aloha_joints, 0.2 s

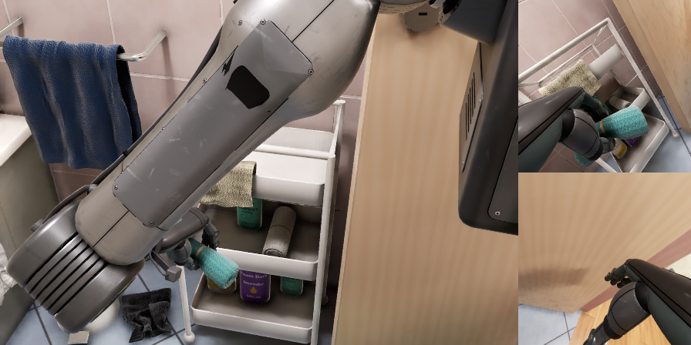R joints -7 40 133 29 -82 24, 448 -407 697, 0 0 -100, 100 0 0, 114, tips 18 -13 147, 25 124 148, 5 125 149, -15 125 145, -33 123 122. L joints -28 40 76 133 -32 -107, 299 571 450, 33 -11 -94, -89 29 -34, 23, tips 18 -34 148, 28 -75 149, 8 -75 149, -12 -48 77, -26 -47 69. Torso joints 604. Camera -431 242 1254, 76 22 -61, 28 -96 0
[-0.481, 0.699, 1.319, 2.323, -0.555, -1.875, 0.20, 0.018, -0.034, 0.148, 0.028, -0.075, 0.149, 0.008, -0.075, 0.149, -0.012, -0.048, 0.077, -0.026, -0.047, 0.069, -0.122, 0.702, 2.315, 0.512, -1.427, 0.427, 1.00, 0.018, -0.013, 0.147, 0.025, 0.124, 0.148, 0.005, 0.125, 0.149, -0.015, 0.125, 0.145, -0.033, 0.123, 0.122, 0.604]

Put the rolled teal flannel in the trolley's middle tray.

[-0.490, 0.709, 1.342, 2.317, -0.544, -1.856, 0.17, 0.018, -0.037, 0.148, 0.028, -0.073, 0.149, 0.008, -0.073, 0.148, -0.012, -0.048, 0.077, -0.025, -0.047, 0.069, -0.116, 0.714, 2.326, 0.520, -1.438, 0.440, 1.00, 0.018, -0.013, 0.147, 0.025, 0.124, 0.148, 0.005, 0.125, 0.149, -0.015, 0.125, 0.145, -0.033, 0.123, 0.122, 0.581]
